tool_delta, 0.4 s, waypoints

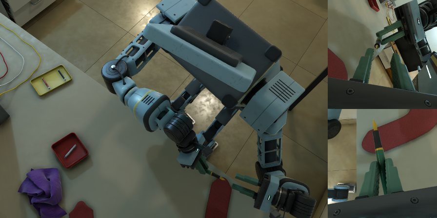R 221 1031 289, 51 77 -39, -49 -11 -87, 12. L 329 1010 240, -91 17 39, 15 -73 67, 30. Base. Camera 1142, 7 89 44, 100 -8 0

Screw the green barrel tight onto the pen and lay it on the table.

R458491530492485530488 L502500497500500500500 B500501500
